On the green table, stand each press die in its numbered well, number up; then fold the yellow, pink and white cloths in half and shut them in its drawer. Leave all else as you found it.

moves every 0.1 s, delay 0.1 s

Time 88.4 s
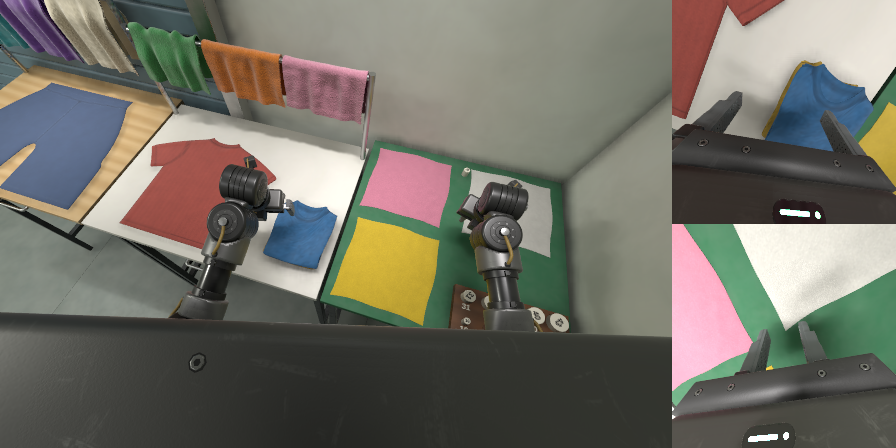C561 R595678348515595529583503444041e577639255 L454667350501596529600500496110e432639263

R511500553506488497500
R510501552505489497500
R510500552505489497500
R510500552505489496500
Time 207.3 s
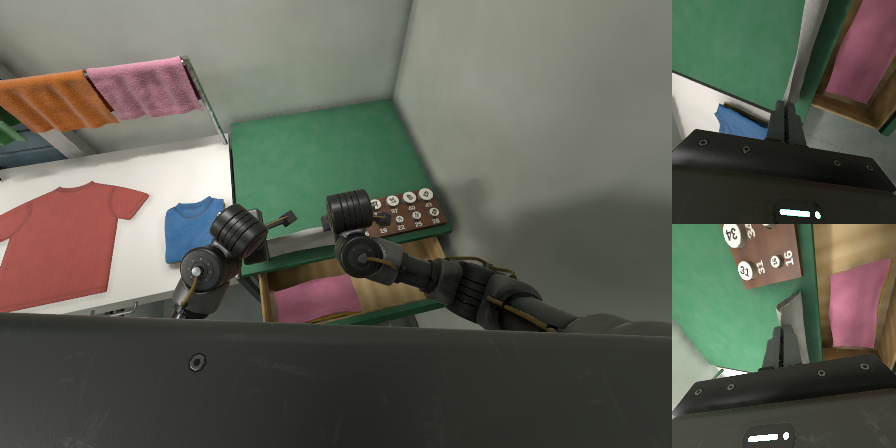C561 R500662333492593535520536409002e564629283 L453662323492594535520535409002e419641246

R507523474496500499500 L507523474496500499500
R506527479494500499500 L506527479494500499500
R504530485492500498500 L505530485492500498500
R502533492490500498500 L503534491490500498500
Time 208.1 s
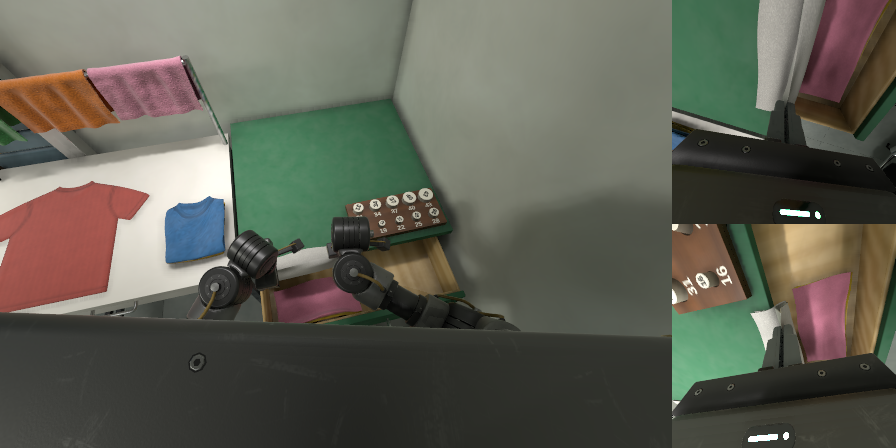C561 R503683322496599516521517404002e557637265 L456683312496599517521517404002e423641235

R501517496497500499500 L501518496497500499500
R501517494497500499500 L501517494497500500500
R501517493 L502517492497500500500
R502517491498500500500 L502516491497500500500
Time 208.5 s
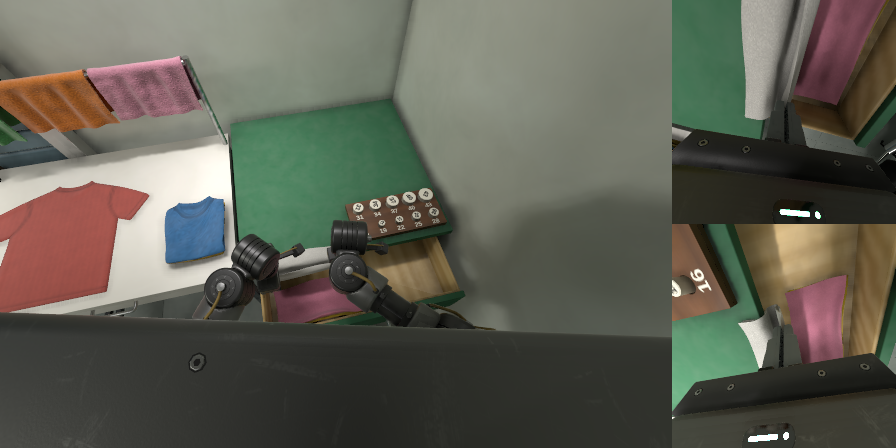C561 R504690321497599512521512403002e551638260 L457690310497599512522512403002e425641234

R503516490497500500500 L502516490497500499500
R503515488497500499500 L502516489
R503514488498500499500 L503515488498500499500
R503515487498500499500 L503514487498500500500
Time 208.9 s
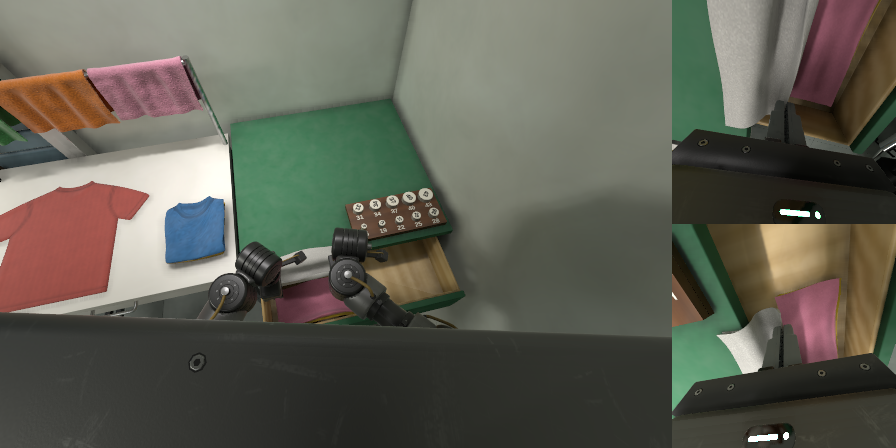C561 R505696317498600508522509403002e548639255 L457696307498600509522509403002e426641232

R503514487 L503513486498500500500
R503514486498500500500 L503514486498500500500
R503514486498500500500 L503514486498500499500
R503513485498500499500 L504513486498500499500
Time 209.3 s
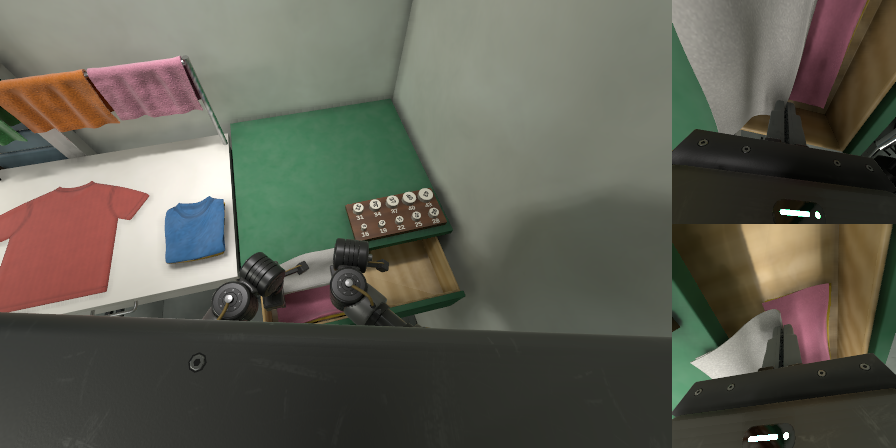C561 R506702312498600506522506403002e547639250 L459702301498600506522506403002e424641230

R503513486 L504513485498500499500
R503513485498500499500e503502487 L503513485
R503512485498500500500 L503513485498500500500
R504512484498500500500 L503512485498500500500
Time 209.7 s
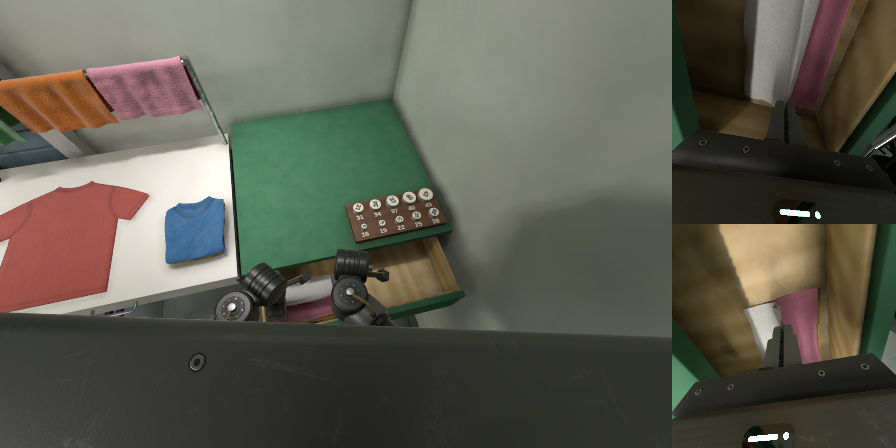C561 R507707306499600503522503402002e546640245 L460707296499600504522504402002e423640227

R504511485498500500500 L504512484498500499500
R504512485 L504511484498500499500
R503511486498500499500 L503510485
R502507490 L502507490
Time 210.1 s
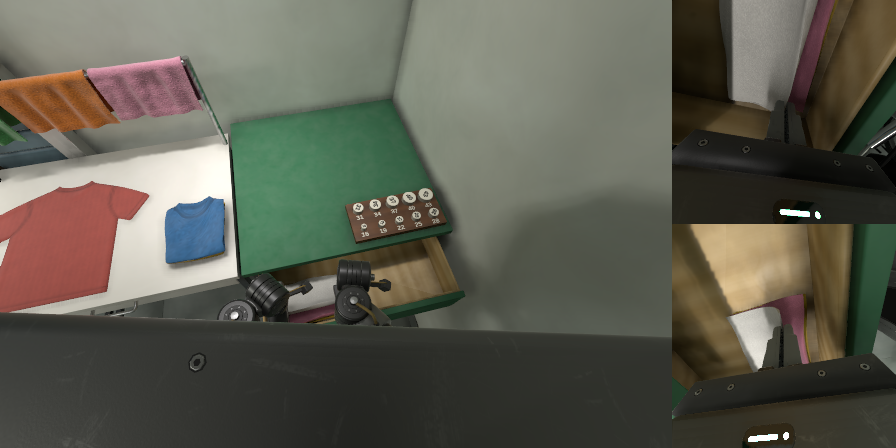C561 R508711300499600501522501402002e546640240 L461711290500600501522501402002e422640225

R501503495 L501503496499500500500
hold
hold
L500500500
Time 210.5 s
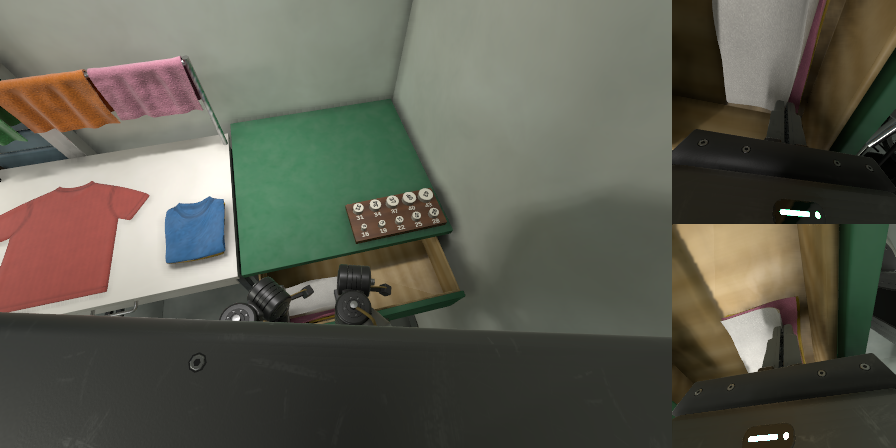C561 R509713298500600500522500402002e546640238 L462713288500600500522500402002e421640224

R500499500500500500540 L500500500500500500540
hold
hold
hold
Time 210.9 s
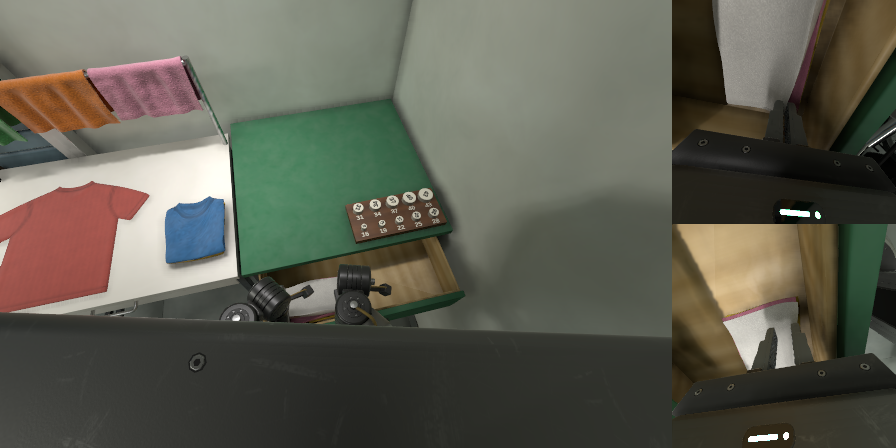C561 R509712298500600500522500402028e547640238 L462713288500600500522500402012e421640225

hold
hold
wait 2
R500491501501499501500 L500493500501500500500
R500479501501498501500 L500486500
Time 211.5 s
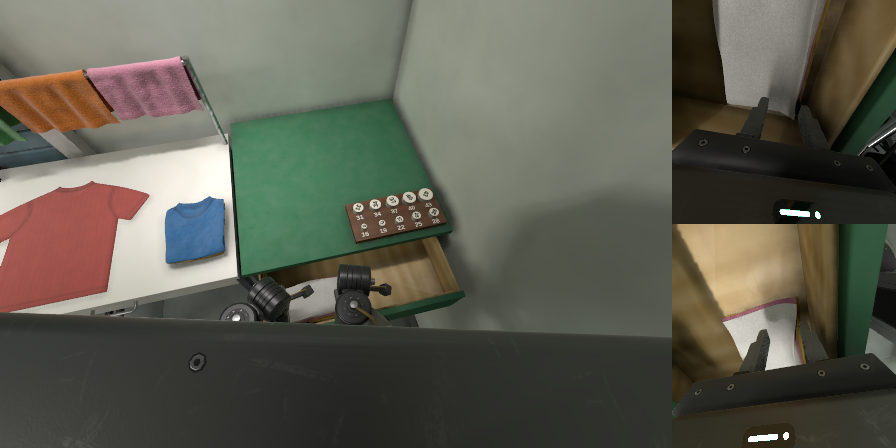C561 R509712298500600500522500402042e546640238 L462713288500600500522500402042e421640225

R500465501502496501500 L500477500501500500500
R500458500502495501500 L500472500501500500500
R501454500502494501500 L500468500502500501500
R504456498503494501460 L500468499502500501500
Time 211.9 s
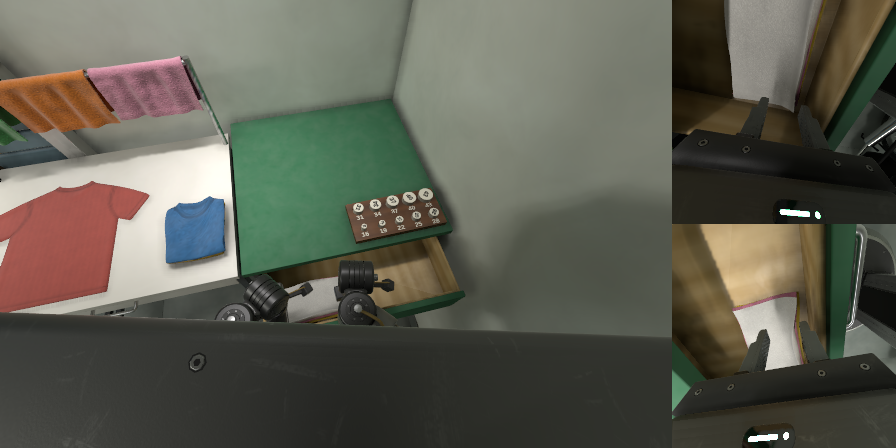C561 R509701299499600503526503403042e557641244 L462705288500600501522501402042e422639222

R513468493506494502460 L500468500502500501500
R523482488509495504460 L499469500502500500500
R532493484512495506473 L495472500502498500500
R534498483513495506500 L490477500502496501500
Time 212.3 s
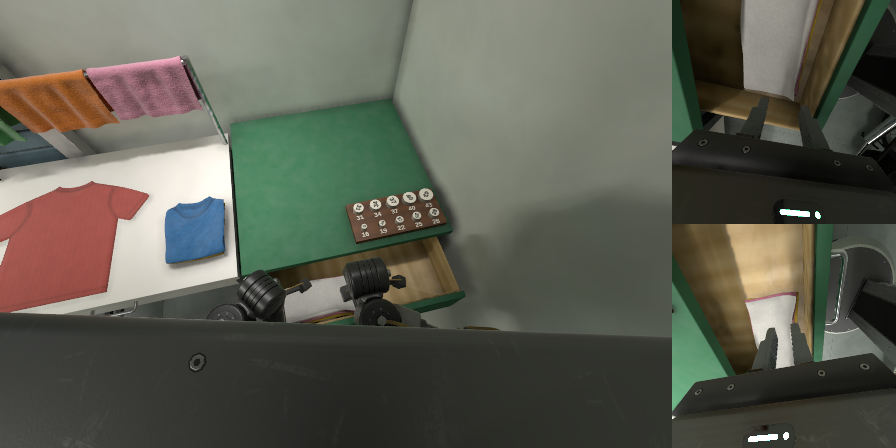C562 R513688296496599510533511406012e575640252 L462693288499600504522504402042e421639220

R531500485512496505500 L485484501502494501500
R524500489511497505500e503499423 L483490502502494501500
R520500491510497504500e479495403 L482494501501494501500e489498496
R521500491509497503500e460486395 L482495501501494501500e489497497
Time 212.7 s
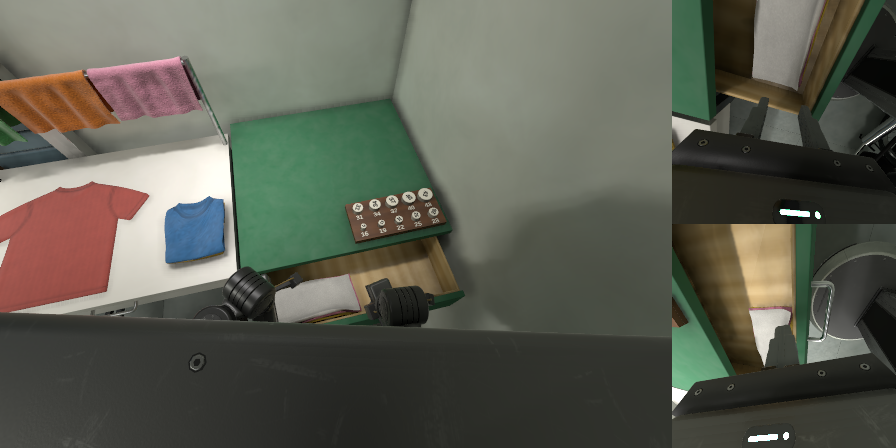C561 R524687291487596525537528411000e584639231 L456686289498600507528507404042e419638218

R524501490509498503500e460478409 L483495501502494501500e490496496
R526502489509498503500e481477433 L484495501502493501500
R526502488510497503500e513480457 L483495502502493501500
R528502487511496505500 L480493503502492501500
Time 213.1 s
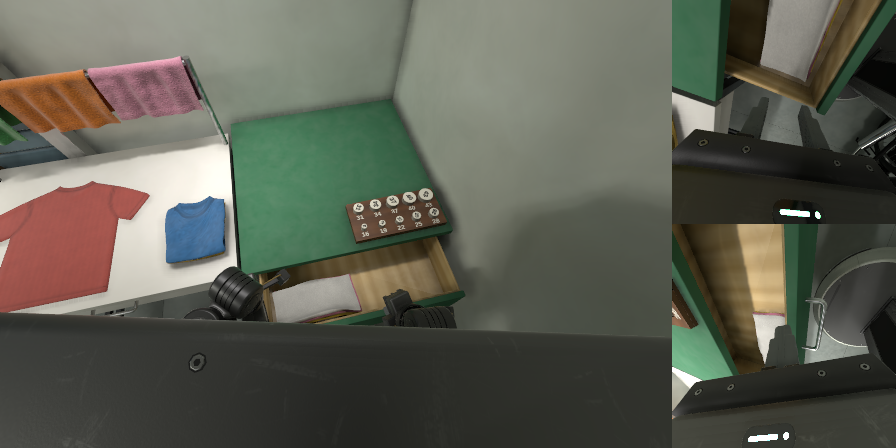C561 R533688288482592535538540416000e572633197 L451684289496600509536510407042e417637216

R529505485513497506500 L475491503503491502500
R522514487512502506500 L472490502503490502500
R513524492512507505500 L471490501503489502500
R507532497511511504500 L471491502503489501500
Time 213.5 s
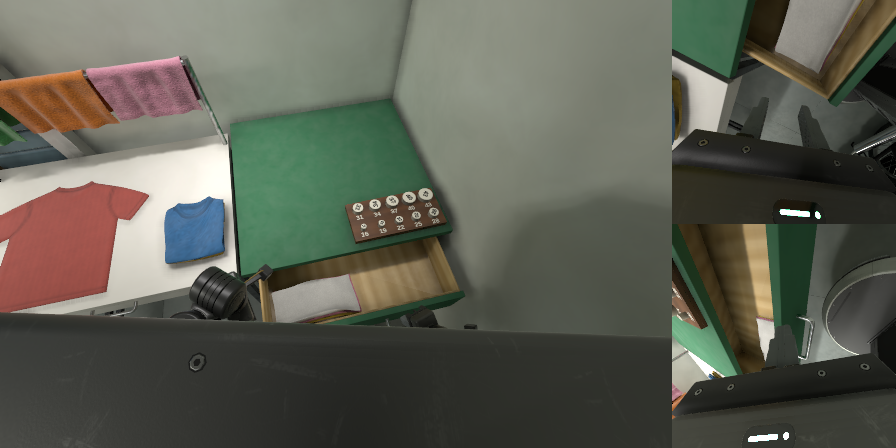C561 R543690282475584549537554425000e584625186 L441680290493599512546513412042e412636213

R505535498511513503500 L470491503503489502500
R504537498510513504500 L471491503502489502500
R505535497510512503500 L473491503502490502500
R505528498508510503500 L479493501502492501500
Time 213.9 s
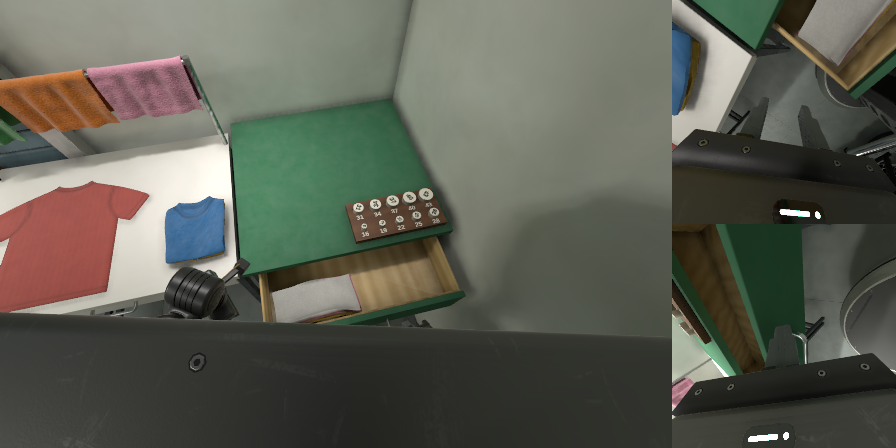C561 R545703281480575563523566429000e577624182 L430677291490598514558517420042e411634210

R503519499506508502500 L485495501502494501500
R501510500 L491497501
hold
hold
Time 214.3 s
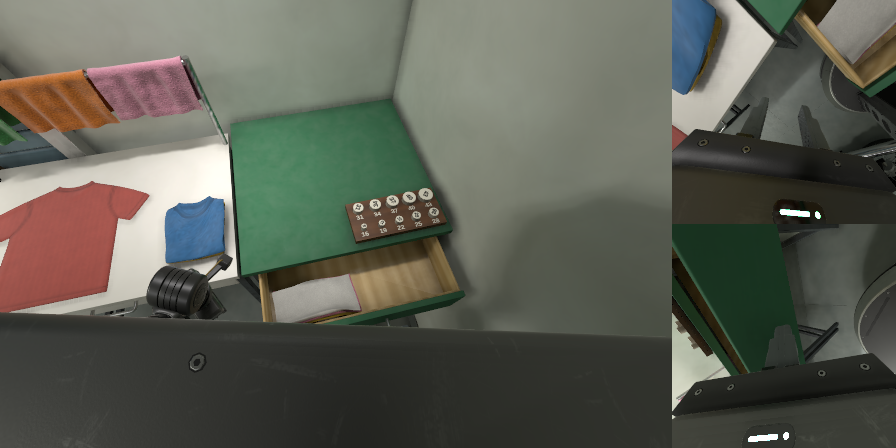C561 R547711281485568571513573433000e571625183 L424675291487598515564520426042e410633209

hold
R499500501
R498502507502499500500
R497504513503498500500
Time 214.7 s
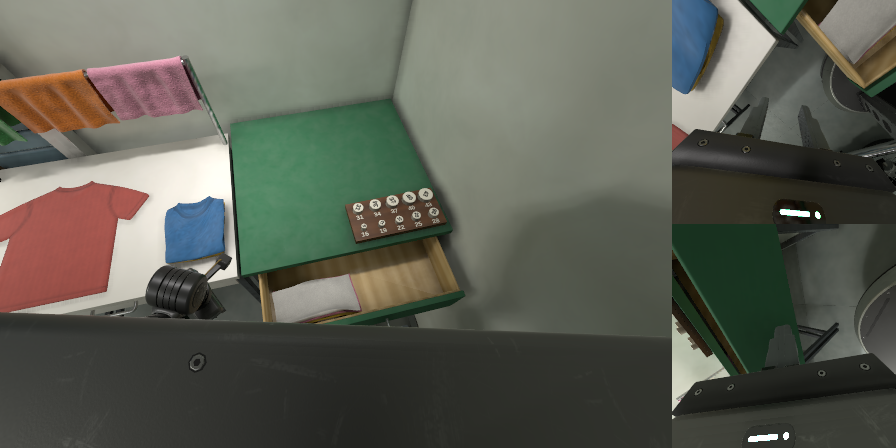C561 R547711281485569571513573433000e571625183 L423675291487598515564520426042e410633209

R497505516504499500500
R497504515503500500500
R496502515503500501500
R496501515
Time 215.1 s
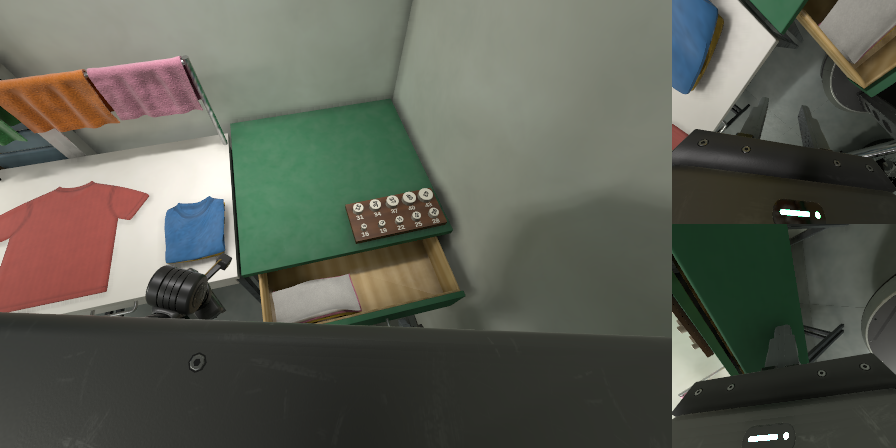C561 R545713286484565574514576436000e570628187 L423675291487598515564520426042e410633209

R496500519502500501500
R495500525503500501500
R493500532504500501500
R493500536504500501500
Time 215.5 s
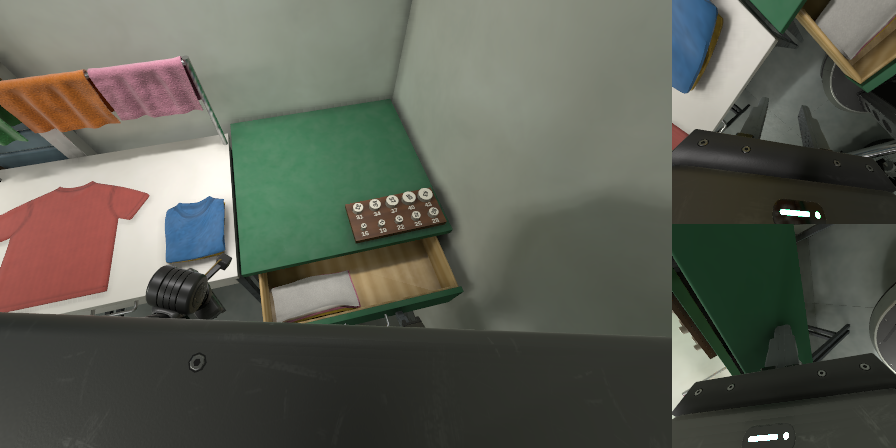C561 R544713292483563576514578438000e569631192 L423675292487598515564520426042e410633210

R492500538504500501500
R492500538504500501500
R492500538504500501500
R492500539504501501500
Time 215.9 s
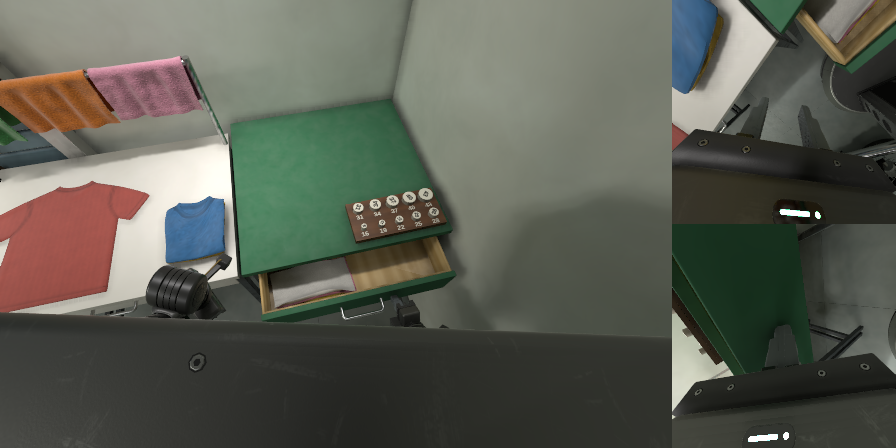C561 R541713304482559579513581442000e567635200 L424675292487598515564520426042e410633210

R492500539504501501500
R492500539504500501500
R493499537504500500500e497508532
R493499535504500500500e496507530
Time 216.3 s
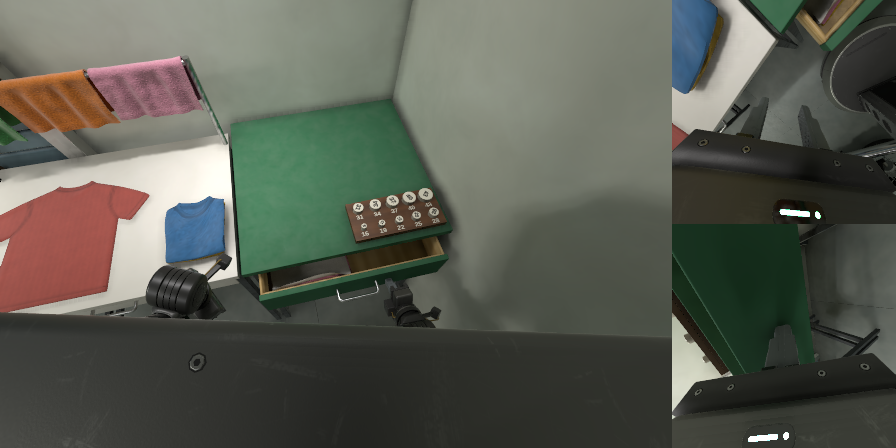C561 R538713317482555582512584446000e564639211 L424675292487598515564520426042e410633210

R494499534
R494499533502500501500
R494499530
R495499527502501501500
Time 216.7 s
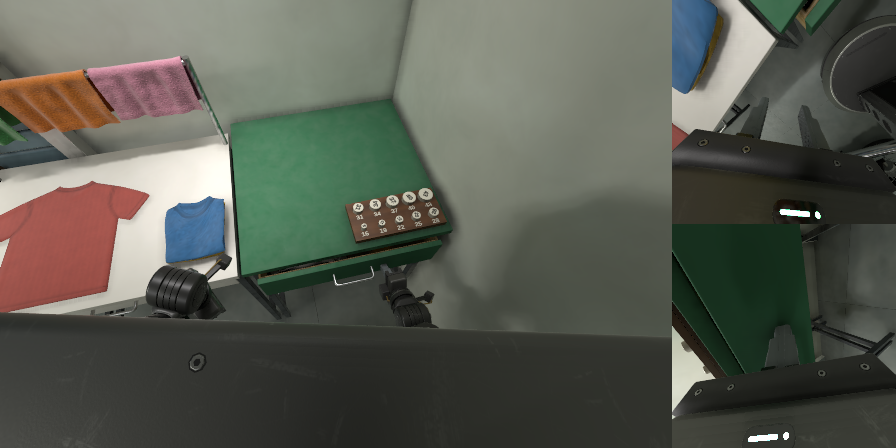C561 R536713329481552583512585449000e563641221 L424675292487598515564520426042e410633210

R496499524
R497499521502500500500
R497499518
R498499516
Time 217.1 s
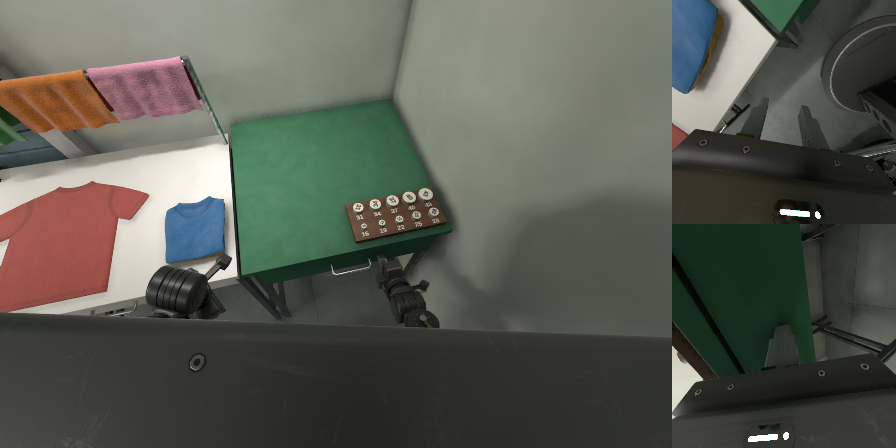C561 R534713337481551584511586450000e561642228 L424675292487598515564520426042e410633210

R498499514
R499499513
hold
R500499507
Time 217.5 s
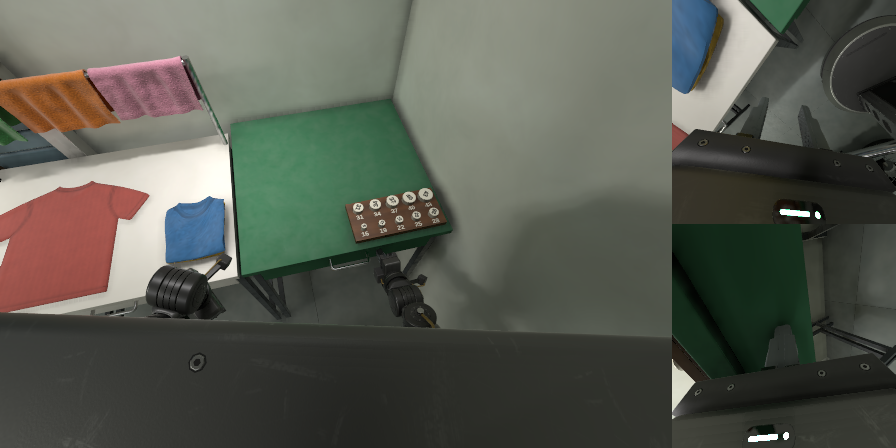C561 R533713340481551584511586451000e560642232 L424675292487598515564520426042e410633210

hold
hold
R500499506
R500499508
R499499509
